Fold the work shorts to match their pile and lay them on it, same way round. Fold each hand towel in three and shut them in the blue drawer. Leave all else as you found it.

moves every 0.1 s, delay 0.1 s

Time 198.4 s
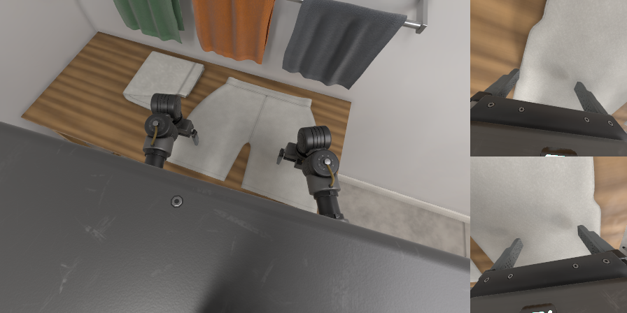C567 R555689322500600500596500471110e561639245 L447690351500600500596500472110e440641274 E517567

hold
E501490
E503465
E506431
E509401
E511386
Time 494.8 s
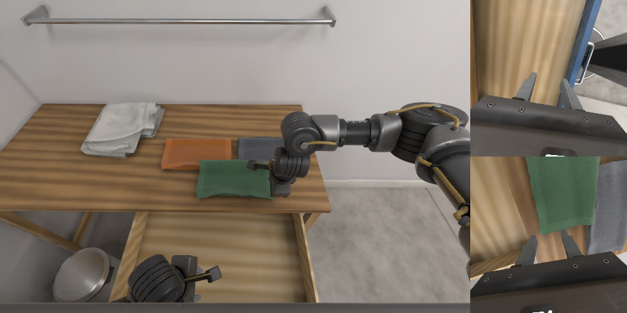C552 R529657341494597523501477597047e591575325 L475661276518597513498514401047e416642220 E500552

R497504501e493496503 L499493545503499503500
R497504500e494495503 L498495544503499503503
R497504500e494494503 L498497545502499503500
R497504501499500500500e494494503 L499498545502499503500
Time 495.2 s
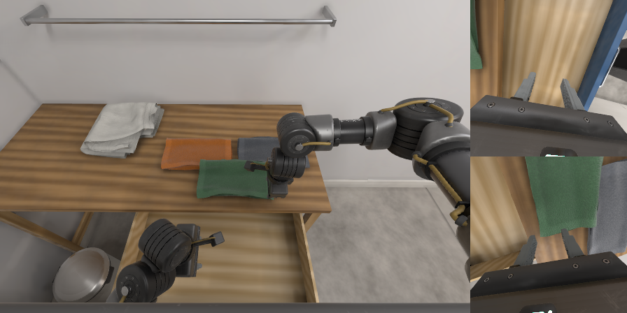C552 R528659341495597523500477597050e589574326 L474659294514598516499517401050e424645234 E500552

R497504501e494494503 L499500545502499503500
R497504500e495496502 L499501546502499502500
R497504500e496499501 L500502545501499502500
R497504500e496500501 L500502544501499502500
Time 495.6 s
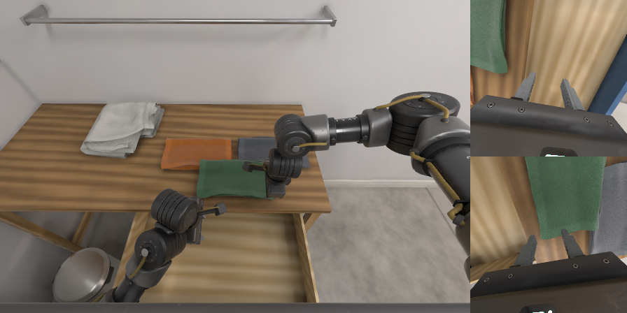C552 R527661341495597522501478598050e587572327 L474660312511598518500518402050e430645248 E500552

R497505500499500500500e496503500 L501503544502500503500
R497505501499500500503 L500505545502500503500
R497505501 L501507545
R498505500 L501508543501499502500
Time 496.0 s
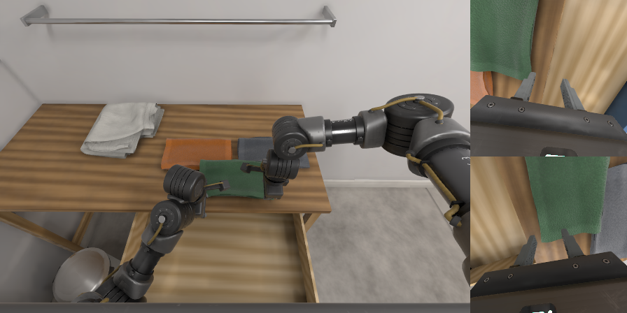C552 R525663341495598521501479598053e585573327 L474662330507598519499519402050e435643260 E500552

R498504499 L501507536
R498503500 L500505527502500502500
L500503514501500501500
hold
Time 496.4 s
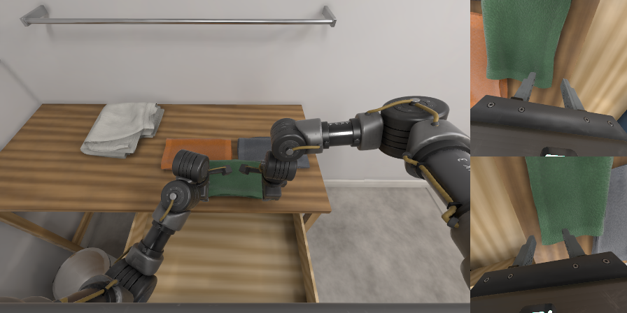C552 R525664341495598521500479598053e584574327 L475664342505598521499521402050e438641267 E500552

hold
L500500499
hold
hold
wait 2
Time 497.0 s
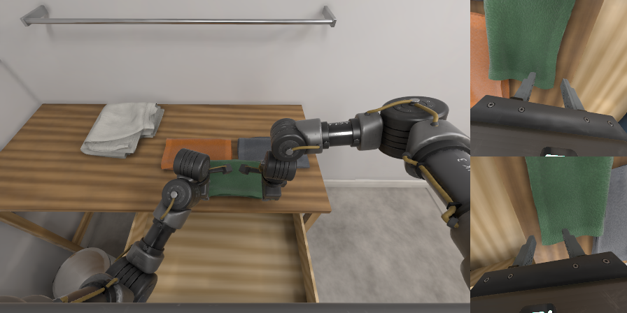C552 R525664341495598521500479598053e585574327 L475664342505598521499521402050e439641267 E500552

hold
Le495500503
Le488498509
Le483496514
L499500500e482494516
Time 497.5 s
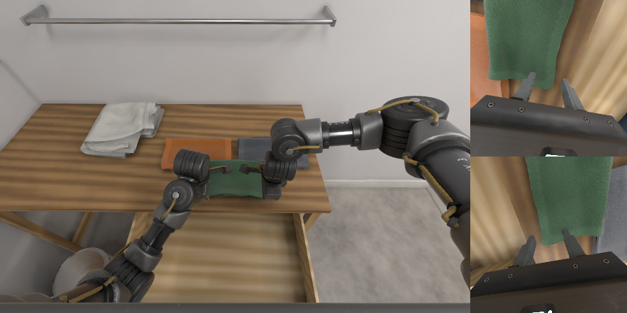C552 R525664342495598521501479598053e585574327 L475664342505598521499521402050e435640270 E500552

Le484493517
Le484491519
Le486490520
Le487489521
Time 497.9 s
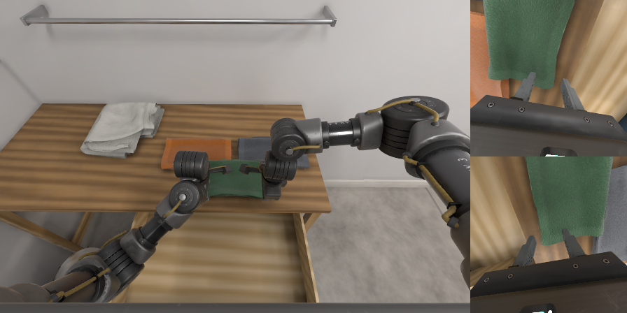C552 R525664342495598521501479598053e585574327 L475664342505598521499521402050e428637278 E500552

Le488488522
Le489486524
Le490484525
Le492485522
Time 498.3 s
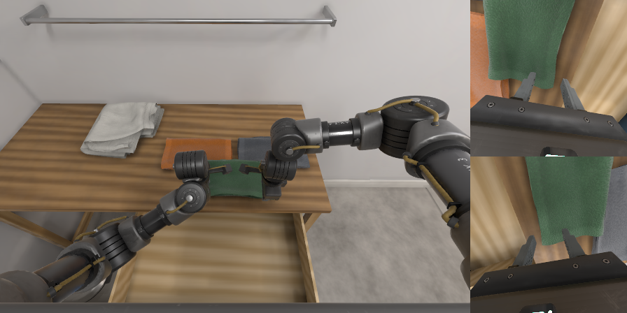C552 R525664341495598521501479598053e585574327 L475664342505598521499521402050e424631287 E500552

hold
hold
hold
L500499500
L499499502501499501500
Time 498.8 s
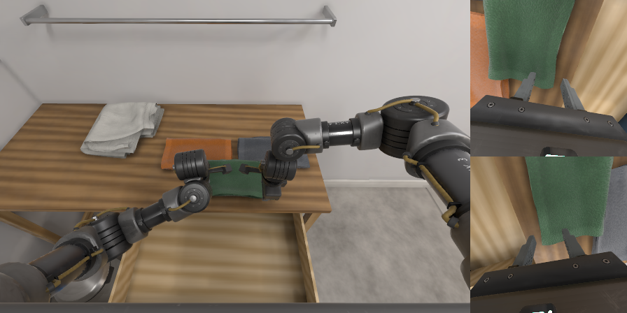C552 R525664342495598521500479598053e585574327 L475664342505598521499521402050e423629290 E500552

L497496507503499502500
L495493513506498504500
L493489519508498505500e495494507
L491485526511497507500e494494507
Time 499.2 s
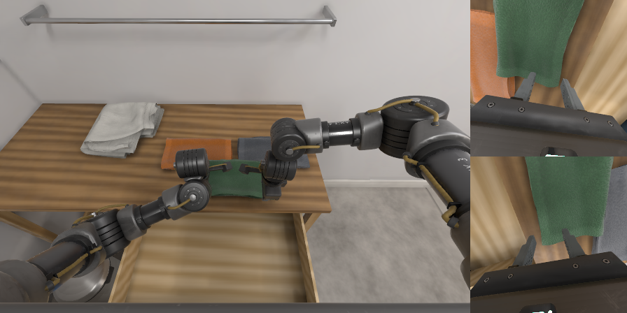C552 R525664341495598521500479598053e585574327 L473661346500596527500527404050e421627292 E500552

L492480531515497507500e492492509
L494475536518497507500e490488512
L497471538521498506500e488486513
L501466541523499504500e487484515
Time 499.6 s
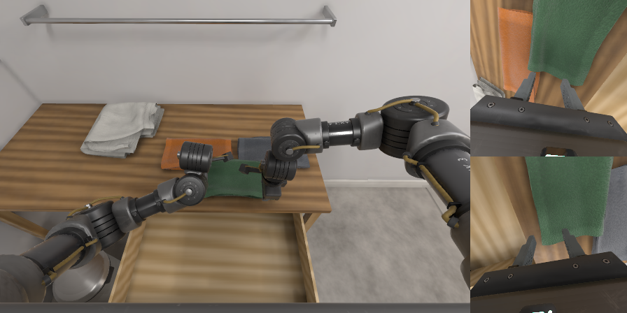C552 R525664342495598521501479598053e585574327 L470652360489587549501549413050e418623297 E500552

L507463540524502501500e485483515
L514460538525504499500e484481516
L520462532524507496500e483479515
L527464526522511494500e482477516
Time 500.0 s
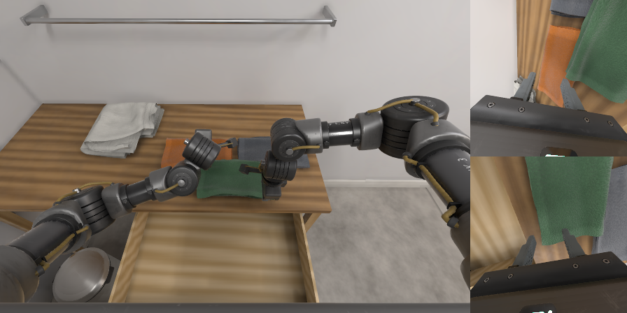C552 R525664341495598521500479598053e585574327 L475637375492566575497575434050e412615304 E500552

L532468519519514491500e482476515
L534477509514517490500e481476514
L534486499508519489500e481475512
L530497490501520489500e481475510
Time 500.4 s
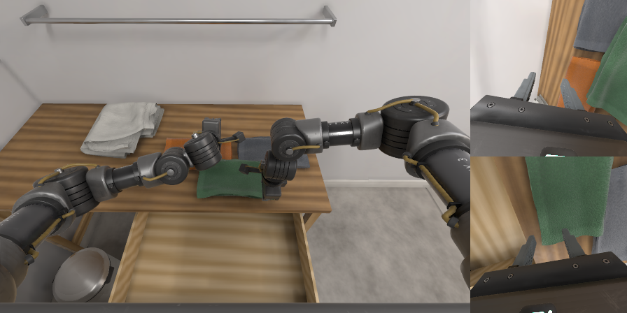C552 R525664341495598521500479598053e585574327 L488627380516548586496587452050e405604310 E500552

L523508482494519490500e481474509
L513518475488517492500e482473508
L501525470483514495500e482472508
L490530467479510498500e483473507
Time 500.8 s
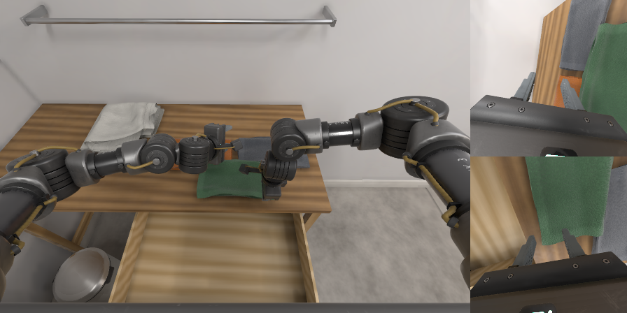C552 R525664342495598521501479598053e585574327 L494633371540555573493581442050e398594314 E500552

L478532466476506501500e484474506
L468531466475502504500e486474505
L459529466475498507500e487475504
L455525468476495508500e488477503
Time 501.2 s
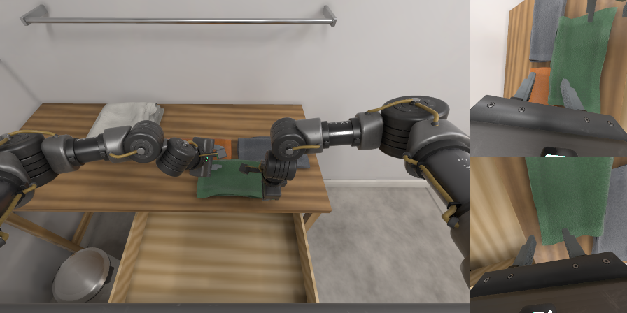C552 R525664341495598521500479598053e585574327 L483645358540577550488558419050e391584315 E500552

L452520471478493509500e490478502
L452515474480491510500
L456510478483491510500
L461507481486491510500
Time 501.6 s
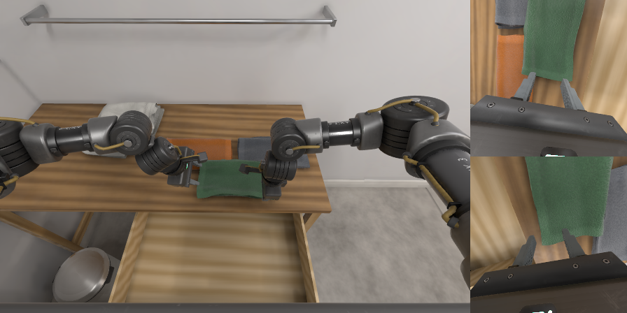C552 R525664341495598521500479598053e585574327 L464652347525592530493533406050e387577315 E500552

L467504485489492508500
L476502488492494506500
L484501493495496504500
hold
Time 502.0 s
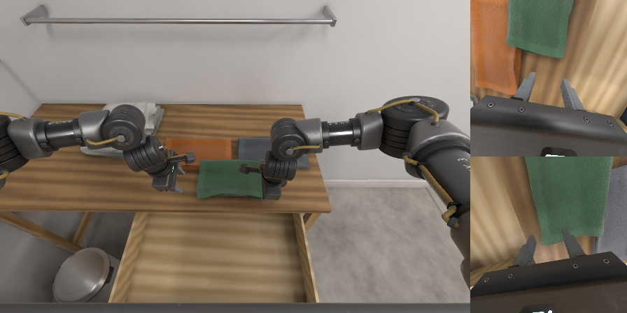C552 R525664341495598521500479598053e585574327 L453653342515597521499521402050e385574315 E500552

L499500499
hold
hold
hold
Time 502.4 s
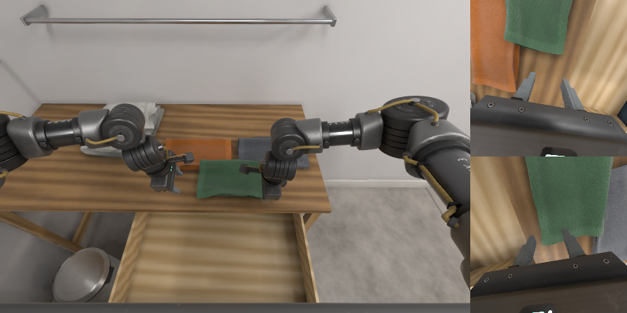C552 R525664341495598521501479598053e585574327 L453653342514597520499521402050e385573315 E500552

R500500500499500500500 L506501500500500501500e509493507
R500500499499500499497 L514503500499500502500e519489514
R500500499498501499500 L522506501499499503500e530489519
R501501499498501499500 L526509501498499504500e537492520
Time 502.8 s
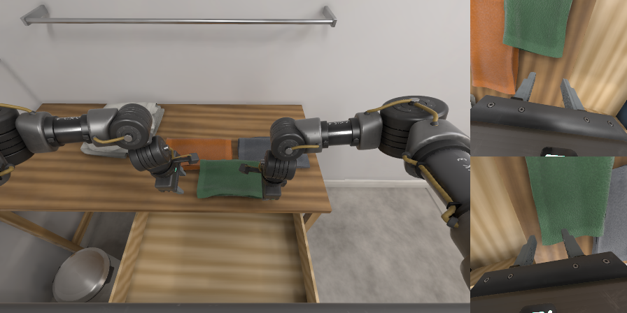C552 R525664341496598520501480598050e584574327 L458654342512597519499520402050e392570320 E500552

R500501500498500499500 L527511502498499504500e539496518
R500502499498500498500 L525512501498499504497
R499502499498500498500 L522515500498499504500
R499502499498500498496 L518516500498500505497
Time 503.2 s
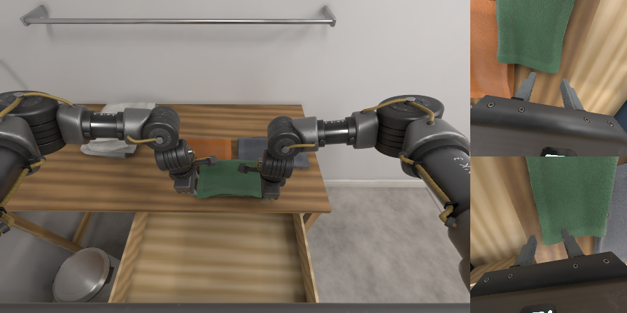C552 R524665341498599517501483599050e582574328 L468659343506598517500517401047e407571326 E500552

R500503499498500499500e494496502 L515517500498500505500
R501505499498501499500e494495502 L513518500498499504500e527503506
R501509499498501499500e493497502 L510520500e523501504
R500514498e494503500 L507521501500500502500
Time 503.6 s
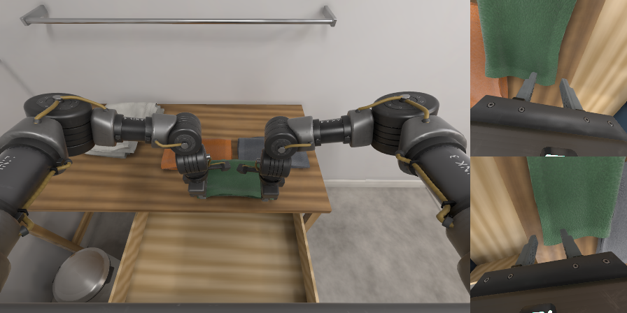C552 R525667341500599514501486599046e579573328 L473667343501599514500514401046e418573328 E500552

R500517498 L505520500
R499516499 L503516501500500500500
R500510500 L501508501
hold
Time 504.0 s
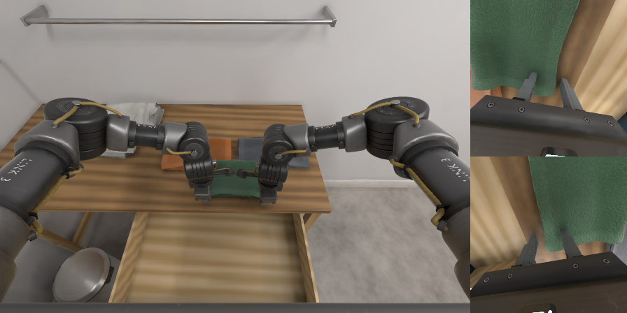C552 R525673340500599514501486599046e578576328 L475673343500599514499514401046e421577327 E500552

hold
hold
R500501500 L500501500
R500502500500499500500 L500502500
R500503499 L500503500
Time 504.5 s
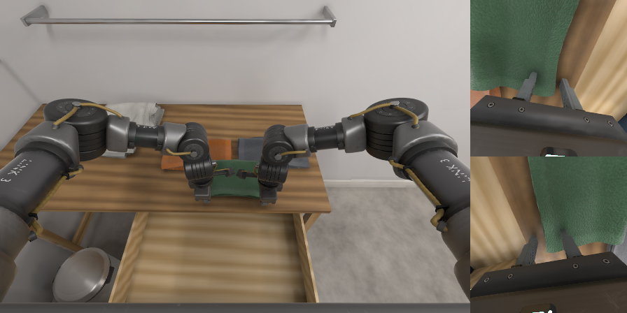C552 R525673341500599514501486599046e578576328 L475673343500599514499514401046e421577328 E500552

R500504499 L500504500
L500504500
R500503500500500500500
R500502501501500500494 L500502501500500499493
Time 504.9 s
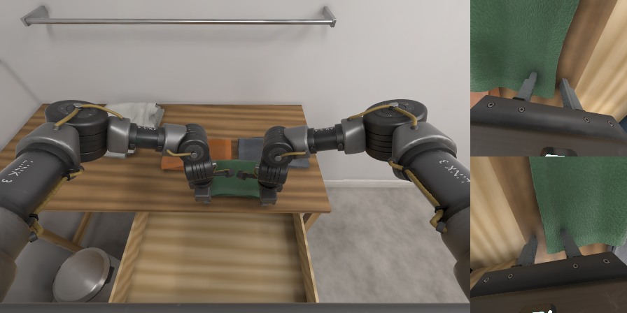C552 R525674341500599514500486599046e578577328 L475674343500599515499515401046e421577328 E500552

R500503502 L500502502501500499500
R500502503502500500488 L500502503502500500487
R500503503502500500500 L500502504502500500500
R500503503503500500494 L500503503502500500490
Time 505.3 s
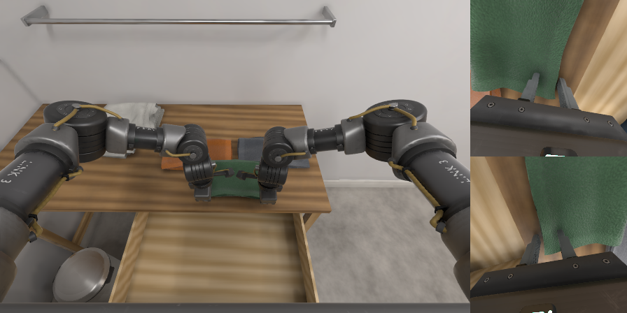C552 R525674342500598517500483598034e578577328 L475674344500599517499517401033e421578327 E500552

R500502504503500500500 L500503504503500500500
R500503504503500500490 L500503503503500500496
R500503505504500500490 L500503504504500500500
R500504504503500500496 L499504505503500500490
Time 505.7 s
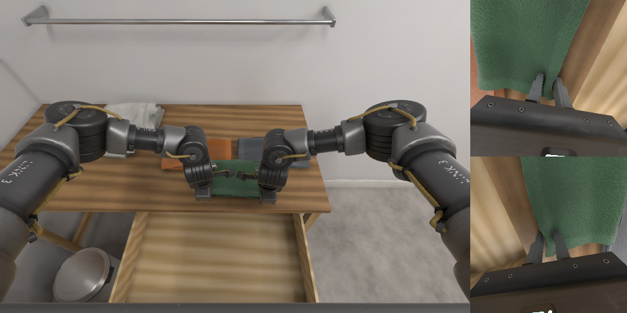C552 R525674343500598522500478598019e578578328 L475674346501598522499522402022e420578328 E500552

R500503505 L499503505502500500490
R501503505500500500492 L499504504500500500493
R501503506500500500492 L499504505499500500493
R501504505499500500495 L499504505499500500495
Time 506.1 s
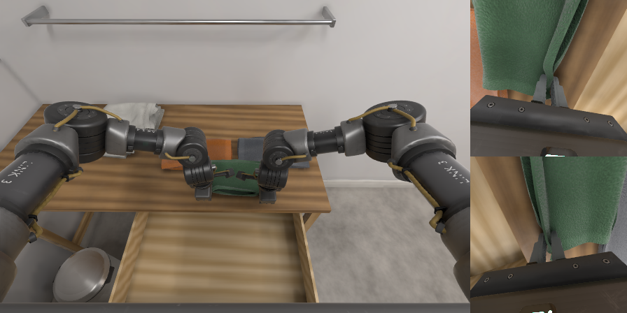C552 R524674345500597525500475597010e579578328 L475674347501597525499525403010e420578328 E500552

R501504504499500500495 L499504504499500501495
L498504503500500501495
hold
R502504503
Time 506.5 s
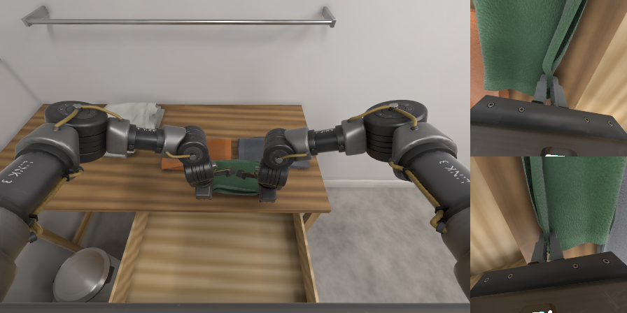C552 R524673345499597524500476597008e579577328 L475673348501597525499525403009e420578328 E500552

L498504502499499500500
hold
hold
R502499504 L498499503
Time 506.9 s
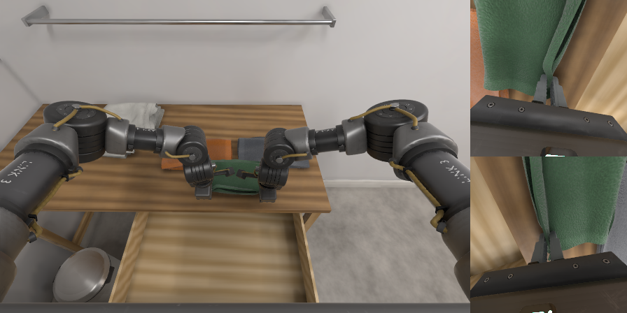C552 R524673345499597524500476597008e579577328 L475673348501597524499524403009e420578328 E500552

R502492506 L498492504
R502484508500501499500 L498482505500500501500
R501476508 L499474504
R501470507 L499469502500500501500
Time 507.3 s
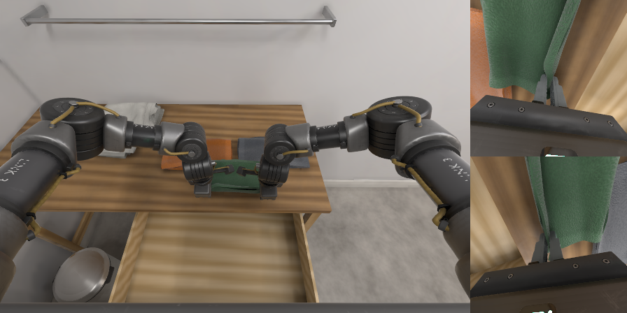C552 R525669346500597524501476597007e579573328 L475669348501597524499524403008e419573328 E500552

R501469504 L499469500
R501469502e499473505 L499469500e503468506
R500469501e496465506 L499469500499499501500e504464506
R499467499499500499500e494460505 L499467499e504463505
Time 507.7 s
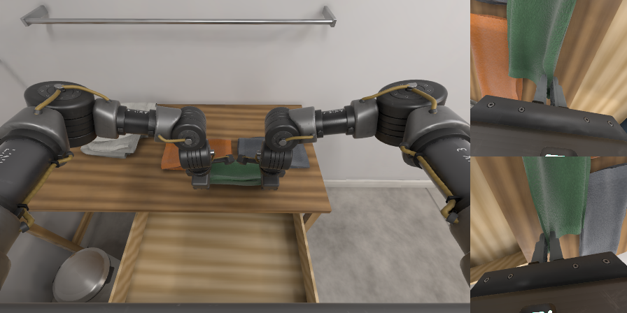C552 R525656348500597524501476597007e579562331 L474656349500597524499524403008e420562330 E500552

R499465497 L499465497
R499464495 L498464495499500500500
R499465494499500500500e498464500 L497465494498500500500e500458499
R498468493498500500500e495458499 L497468493e503452498
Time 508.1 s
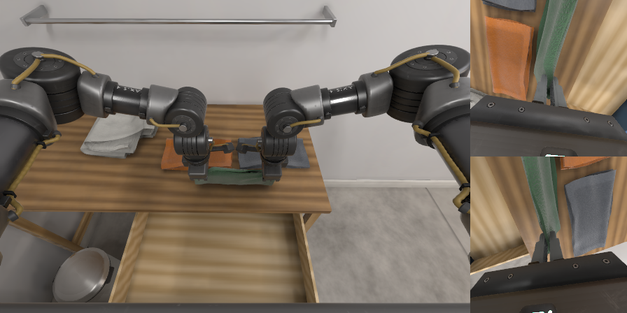C552 R524642347501597523501477597007e579548331 L474642347500597523500523403008e419548331 E500552

R498473492e493463498 L497472492
R498479490498500500500e495476498 L497479489498500500500
R498486488e495484498 L497486488
R497491483498500500500e496492499 L496492484498500500500
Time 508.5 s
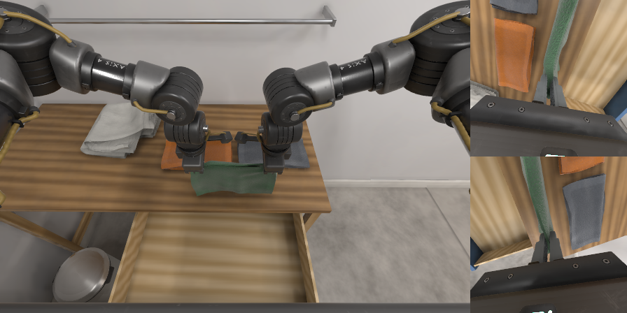C552 R523632344500598521501479598007e577537331 L473632344500598521500521402008e419537330 E500552

R496494478e493492499 L496494478498500501500e501486498
R495495471498500500500e487485499 L495494471498500501500e504481497
R496496466498500500500e484483498 L495496466498500500500e506485497
R496496469 L496497469e501493499
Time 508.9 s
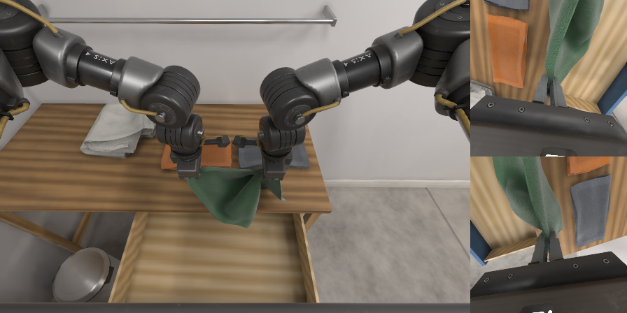C552 R522629334500598519501481598007e572531329 L471629334499598519499519402008e419531329 E500552

R497499476 L496499476498500500500e501499500
R498500488499500499500 L498500488e502500500
hold
R500500500499500500500
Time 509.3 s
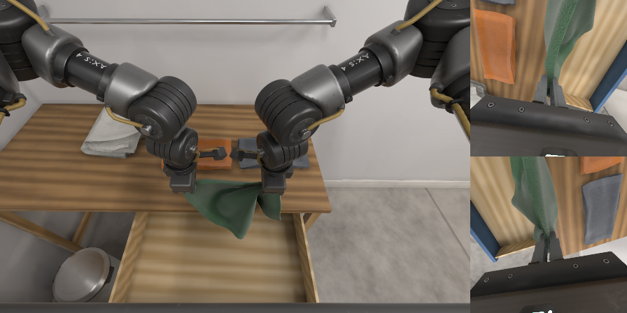C552 R521629326501598518501482598007e570530330 L470629326500599517499517401008e420531329 E500552

hold
R500500499
hold
hold
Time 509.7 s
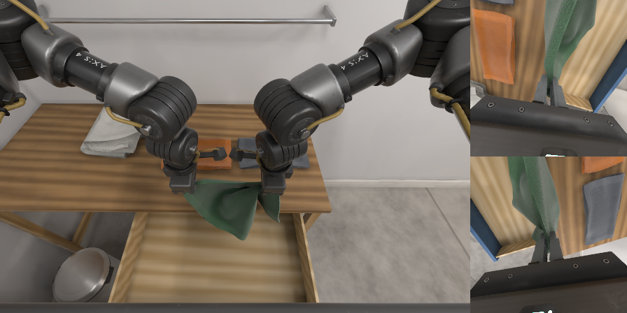C552 R521629326501598518501482598007e570530330 L470629326499599517499517401008e420531329 E500552

hold
hold
hold
hold
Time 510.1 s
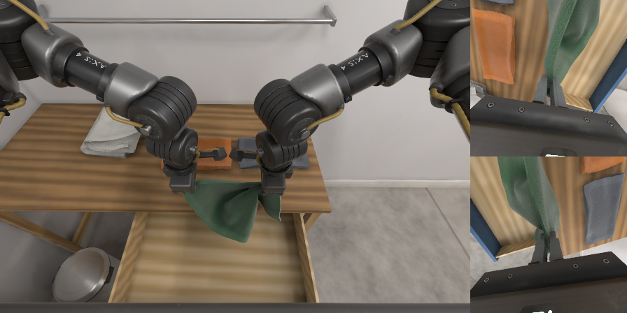C552 R521629326501598518501482598007e570530330 L470629326499599517499517401008e420531329 E500552

hold
hold
hold
hold
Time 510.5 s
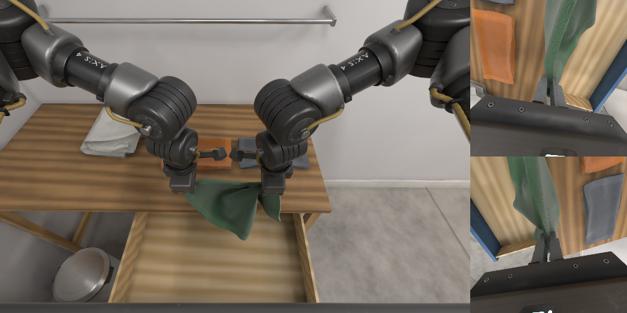C552 R521629326501598518501482598007e570530330 L470629326500599517499517401008e420531329 E500552

hold
hold
hold
hold
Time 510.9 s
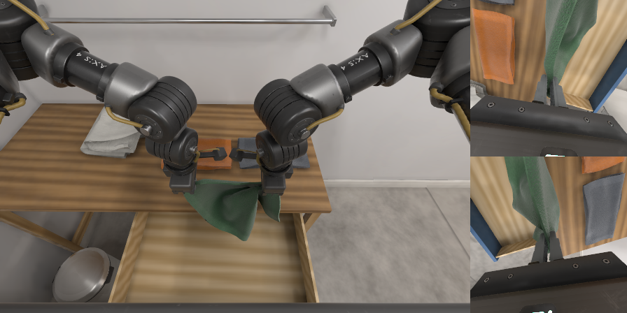C552 R521629326501598518501482598007e570530330 L470629326499599517499517401008e420531329 E500552

hold
hold
hold
hold
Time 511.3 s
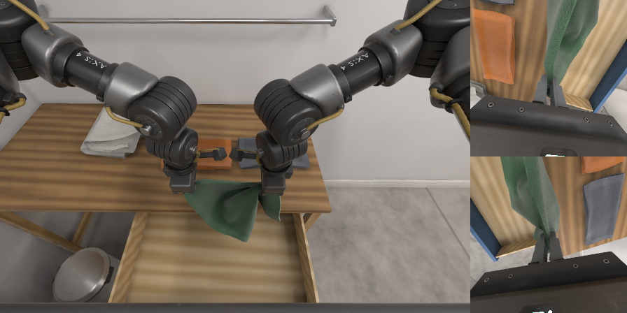C552 R521629326501598518501482598007e570530330 L470629326499599517499517401008e420531329 E500552

hold
hold
hold
hold
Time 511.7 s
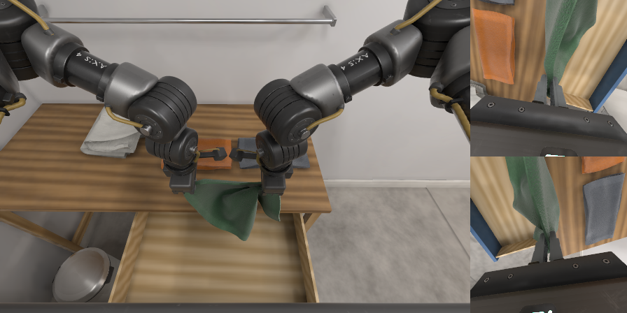C552 R521629326501598518501482598007e570530330 L470629326499599517499517401008e420531329 E500552

hold
hold
hold
hold
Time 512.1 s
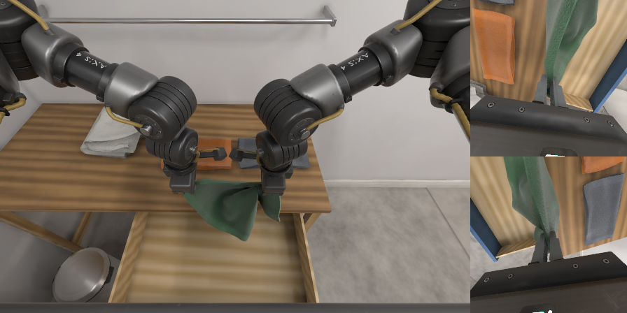C552 R521629326501598518501482598007e570530330 L470629326499599517499517401008e420531329 E500552

hold
hold
hold
hold
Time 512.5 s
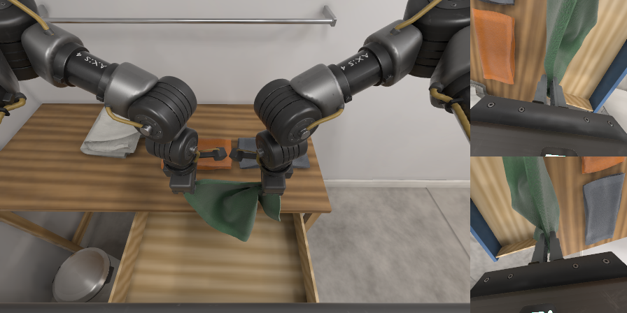C552 R521629326501598518501482598007e570530330 L470629326499599517499517401008e420531329 E500552

hold
hold
hold
hold
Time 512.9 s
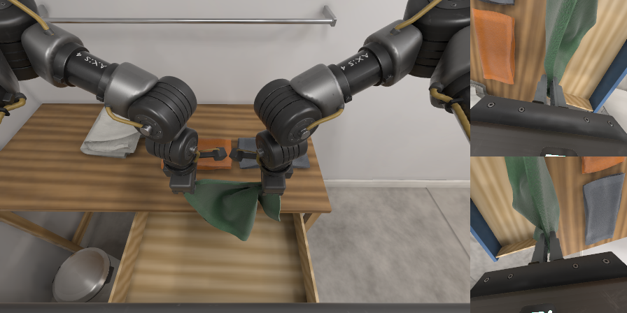C552 R521629326501598518501482598007e570530330 L470629326499599517499517401008e420531329 E500552

hold
hold
B495500500
B482500500
